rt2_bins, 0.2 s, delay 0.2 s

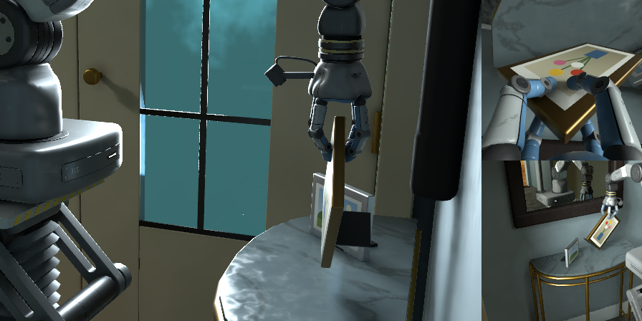R 514 28 968, 3 7 -100, 55 83 7, 20, tips 0 -16 122, 17 0 122, 0 17 122, -16 0 122. Camera 632 -856 1154, -27 94 -23, 96 29 4

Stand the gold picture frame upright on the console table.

0 129 135 131 100 124 127 246 128 128 128 128 128 128 128 128 128 128 128 128
